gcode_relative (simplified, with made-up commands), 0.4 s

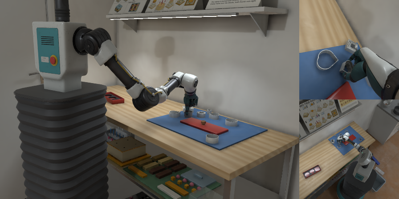R 523 -407 41, 0 0 -100, 95 30 0, 26, tips 15 18 124, 15 74 125, 7 44 67, -10 41 60, -21 40 54. Base. Camera -915 -1019 500, 83 50 -25, 52 -85 1

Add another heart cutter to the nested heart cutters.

G91 G1 X-0.5 Y0.5 Z-7.3 A0.0 B0.0 C0.0 S23.6
M100 (thumb) -0.2 -5.9 0.7
M100 (index) -1.2 4.7 0.6
